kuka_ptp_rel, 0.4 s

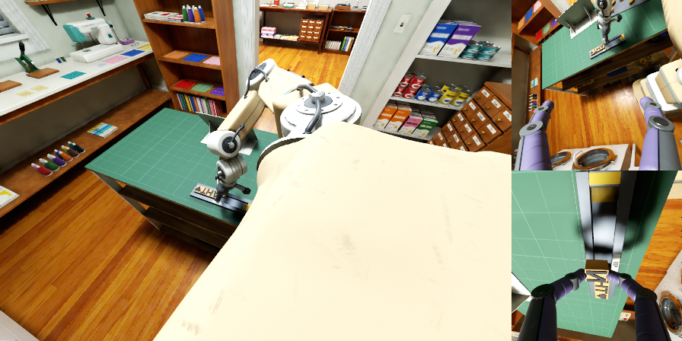R joints 75 63 -116 129 -57 -51 60, 291 -380 925, 34 -15 -93, 7 99 -13, 27, tips 0 -23 145, 0 21 145. L joints 112 33 -72 142 -66 4 -169, 288 45 1252, 26 -58 -77, -88 19 -43, 126, tips 0 75 146, 0 -74 147. Torso joints 640. Base. Head -70 50. Camera 41 -74 1506, 22 -60 -77, -94 -34 0

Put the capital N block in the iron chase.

R: PTP_REL {A1 -1.09, A2 -0.24, A3 0.14, A4 -0.97, A5 2.93, A6 -0.13, A7 -4.49}
R: GRIP(12.3)
